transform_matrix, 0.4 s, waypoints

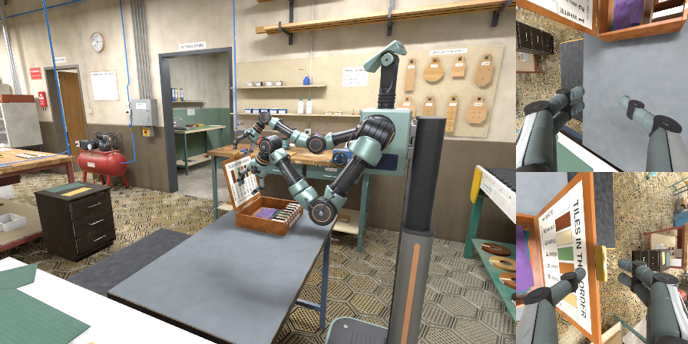R 800 -127 1187, 58 26 -77, 80 0 60, 46, tips 0 -32 145, 12 31 147, -12 31 146. L 566 229 1099, 52 -17 -84, -85 1 -53, 50, tips 0 34 146, 12 -33 147, -12 -33 147. Base. Camera 20 1282 1458, 41 -88 -24, -90 -43 0
right matrix: -0.155 0.801 0.579 0.800 0.966 -0.001 0.260 -0.127 0.209 0.599 -0.773 1.187; gripper: 0.046; thumb: 0.000 -0.032 0.145; index: 0.012 0.031 0.147; middle: -0.012 0.031 0.146
left matrix: -0.096 -0.848 0.522 0.566 -0.985 0.005 -0.172 0.229 0.143 -0.530 -0.836 1.099; gripper: 0.050; thumb: 0.000 0.034 0.146; index: 0.012 -0.033 0.147; middle: -0.012 -0.033 0.147
base: 0.000 0.000 0.000

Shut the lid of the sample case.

right matrix: -0.155 0.798 0.582 0.812 0.966 -0.002 0.260 -0.120 0.209 0.602 -0.770 1.167; index: 0.012 0.031 0.146
left matrix: -0.096 -0.848 0.522 0.566 -0.985 0.005 -0.172 0.229 0.143 -0.531 -0.835 1.099; thumb: 0.000 0.034 0.145; index: 0.012 -0.032 0.147
